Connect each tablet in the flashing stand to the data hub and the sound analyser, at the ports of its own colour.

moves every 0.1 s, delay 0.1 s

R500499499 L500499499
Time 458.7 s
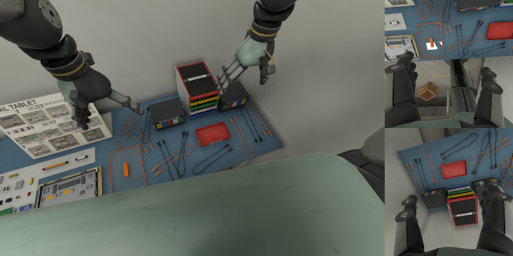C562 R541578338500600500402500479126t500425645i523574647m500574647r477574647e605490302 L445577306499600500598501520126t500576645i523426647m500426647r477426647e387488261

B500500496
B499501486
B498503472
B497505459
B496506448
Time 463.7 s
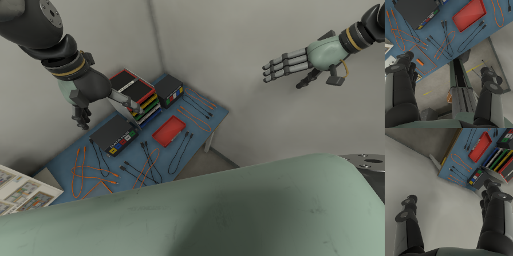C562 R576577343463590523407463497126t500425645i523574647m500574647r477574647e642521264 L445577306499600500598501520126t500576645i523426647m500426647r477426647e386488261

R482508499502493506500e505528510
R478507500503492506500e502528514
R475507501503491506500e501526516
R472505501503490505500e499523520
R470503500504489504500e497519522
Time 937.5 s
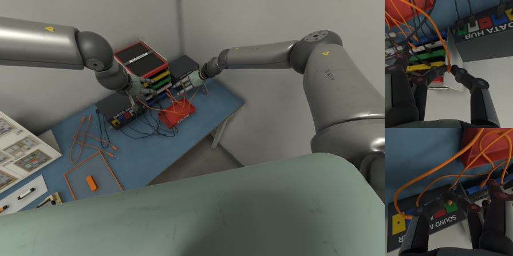C562 R491646402440577522434468432000t500492646i523577645m500504647r477578645e579551336 L438609359484582555404500472003t500511644i523422645m500491646r477417643e392513290

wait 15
R499499500
hold
hold
hold
hold
hold
hold
hold
hold
R499499499t500516491i500504498m500476486r500503498
R500499499t500507496i500513493m500490494r500513493
R501498498t500497499i500517491m500504499r500518490
R502495497t500494500i500519488m500509500r500517489
R503488496i500514490m500509500r500513491
R503482495t500496500m500506500r500506495
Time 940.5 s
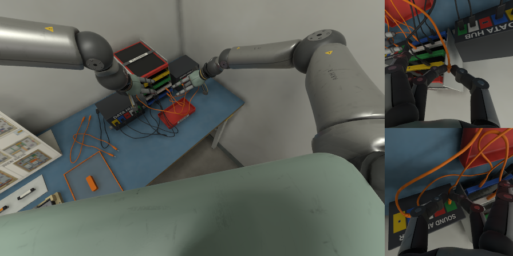C562 R492644401440577522434468432002t500489645i523596635m500509646r477596635e580550336 L438609359484582555404500472003t500511644i523422645m500491646r477417643e392513290

R504473492501499501500i500505495
R505466490501498501500r500504496 L501499499
R507461492501498500500r500504496e514476495 L504499500
R509460495501498499500i500501499e511476495 L508499502500498500500
R513458502502498497500e508475495 L514499505500495500500
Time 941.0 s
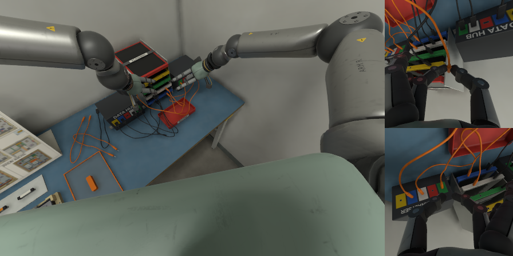C562 R495628398439576522436469430009t500486645i523602629m500513646r477598633e588541334 L439609360484582555404500472003t500511644i523422645m500491646r477417643e393513291

R517457509503498496500e504472495 L522498508500494500500
R521455515503499494500 L529498511500492500500
R523453520503499492500 L533498513500490500500
R524453522504498491500 L536498514500489500500
R524454522504498491500 L535498514500490500500e554499518
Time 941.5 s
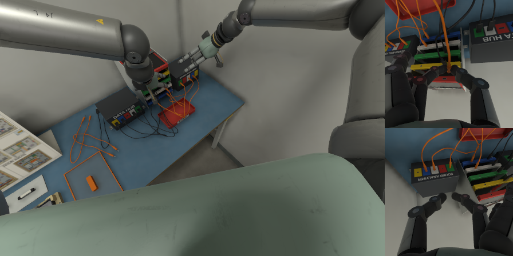C562 R505604406446580525436480426009t500486645i523602629m500513646r477598633e591526330 L452609366476582552409500458003t500511644i523422645m500491646r477417643e409513301

R524453522503499491500 L535498514500490500500e557495513
R523454521503499491500 L534499514500490501500e554502511
R521456520504499492500 L530505514501490501500
R518462517503499493500 L524512515501491500500
R513470513502499494500 L515520516501494500500
